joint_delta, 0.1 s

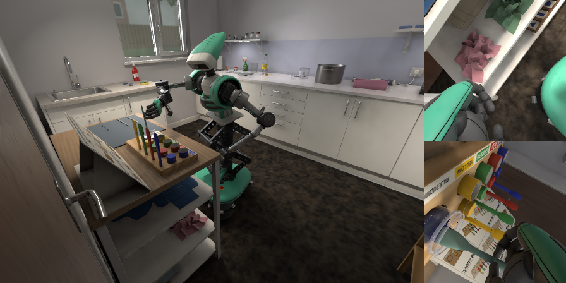R joints 100 13 -89 100 14 -44 -6, 585 194 1003, 96 11 -24, -12 99 -1, 1, tips 18 34 107, 19 56 108, 7 44 64, -10 43 56, -22 42 51. L joints -42 28 9 117 25 -52 7, 172 334 515, -43 0 -90, -90 0 43, 12, tips 17 -28 107, 18 -67 108, 6 -43 74, -10 -40 66, -22 -39 59. Torso joints 167. Base. Camera 669 1226 1347, -38 -80 -46, -90 44 -3

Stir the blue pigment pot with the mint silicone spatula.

R500481500483500499500499t500503498i501495497m500500500r500500501l500500500 L499500500501499500500500t500500500i499500500m500500500r500501500l500500500 B500500500
